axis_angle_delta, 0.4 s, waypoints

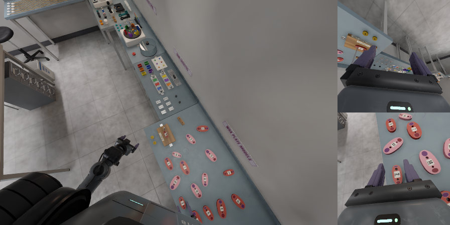R -29 -159 74, 60 51 -62, 64 -77 0, 53. L 230 291 183, 44 5 -90, 19 97 15, 94. Base. Camera 213 18 984, 34 11 -93, 32 -95 0

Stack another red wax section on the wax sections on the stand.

right position: 0.2 -0.1 -3.1
left position: 0.0 0.0 0.0
base: 0.0 0.0 0.0
